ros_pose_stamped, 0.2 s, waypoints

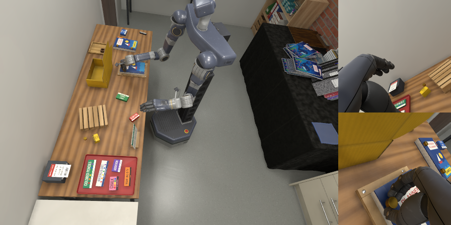R 469 -317 52, -1 1 -100, 17 -99 -1, 18, tips 17 30 124, 24 63 124, 6 64 124, -10 43 56, -22 42 51. L 439 299 329, 56 -14 -82, -79 20 -57, 96, tips 15 12 123, 21 -106 124, 4 -106 125, -13 -107 122, -28 -104 102. Base. Camera 673 878 1322, -29 -45 -85, -93 34 14
right_pose: {position: {x: 0.4687, y: -0.3165, z: 0.0525}, orientation: {x: -0.996, y: -0.086, z: 0.003, w: 0.004}}
right_gripper: {position: 0.0179}
right_thumb: {thumb_x: 0.0165, thumb_y: 0.0303, thumb_z: 0.1244}
right_index: {index_x: 0.0235, index_y: 0.0628, index_z: 0.1243}
right_middle: {middle_x: 0.0057, middle_y: 0.0636, middle_z: 0.1245}
right_ring: {ring_x: -0.0104, ring_y: 0.0430, ring_z: 0.0560}
right_little: {little_x: -0.0220, little_y: 0.0416, little_z: 0.0508}
left_pose: {position: {x: 0.4393, y: 0.2989, z: 0.3292}, orientation: {x: -0.587, y: 0.752, z: -0.236, w: 0.185}}
left_gripper: {position: 0.0960}
left_thumb: {thumb_x: 0.0150, thumb_y: 0.0120, thumb_z: 0.1231}
left_index: {index_x: 0.0211, index_y: -0.1057, index_z: 0.1242}
left_middle: {middle_x: 0.0040, middle_y: -0.1062, middle_z: 0.1253}
left_ring: {ring_x: -0.0125, ring_y: -0.1069, ring_z: 0.1215}
left_little: {little_x: -0.0281, little_y: -0.1044, little_z: 0.1022}
base: {forward: 0.0000, left: 0.0000, turn_left: 0.000}

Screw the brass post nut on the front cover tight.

right_pose: {position: {x: 0.4687, y: -0.3142, z: 0.0511}, orientation: {x: -0.954, y: -0.300, z: 0.004, w: 0.007}}
right_gripper: {position: 0.0274}
right_thumb: {thumb_x: 0.0155, thumb_y: 0.0243, thumb_z: 0.1244}
right_index: {index_x: 0.0235, index_y: 0.0698, index_z: 0.1253}
right_middle: {middle_x: 0.0057, middle_y: 0.0686, middle_z: 0.1255}
right_ring: {ring_x: -0.0104, ring_y: 0.0430, ring_z: 0.0590}
right_little: {little_x: -0.0220, little_y: 0.0406, little_z: 0.0518}
left_pose: {position: {x: 0.4394, y: 0.2989, z: 0.3292}, orientation: {x: -0.587, y: 0.752, z: -0.236, w: 0.186}}
base: {forward: 0.0001, left: 0.0000, turn_left: 0.000}
